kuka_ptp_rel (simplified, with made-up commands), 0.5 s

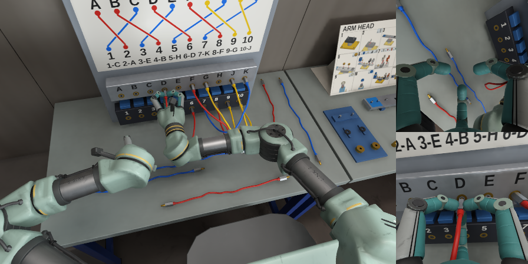R joints 77 -5 -96 79 19 -101 -106, 687 117 1044, 100 1 -1, 1 -82 -58, 9, tips 0 -14 132, 10 5 133, -11 6 133. L joints 91 56 -81 139 104 -121 -56, 466 259 1021, 56 11 -82, 83 1 56, 42, tips 0 29 132, 25 -14 133, -25 -14 132. Torso joints 353. Base. Camera 74 168 1698, 55 -16 -82, -23 -97 3

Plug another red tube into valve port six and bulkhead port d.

R: PTP_REL {A1 1.05, A2 -1.06, A3 -1.24, A4 -5.03, A5 -0.90, A6 5.11, A7 -0.44}
R: GRIP(0.0)
R: SET_thumb({thumb_x 0.0, thumb_y 2.9, thumb_z -2.1})
R: SET_index({index_x -3.0, index_y -1.8, index_z -3.2})
R: SET_middle({middle_x 4.0, middle_y -2.1, middle_z -3.2})
L: PTP_REL {A1 -0.34, A2 -0.03, A3 0.16, A4 -0.49, A5 -0.30, A6 0.27, A7 -0.61}
